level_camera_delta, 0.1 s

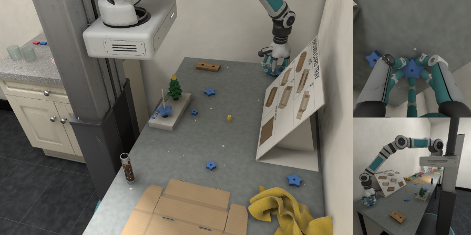R 400 754 1205, 0 100 0, 46 0 89, 36, tips 0 -26 146, 25 -8 146, 15 21 146, -16 21 146, -25 -8 146. Base. Camera 1568, -5 64 77, 100 7 0

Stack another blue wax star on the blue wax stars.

R498487500500500500484t500505498i495502497m496495497r504495497l505502497 B500500500
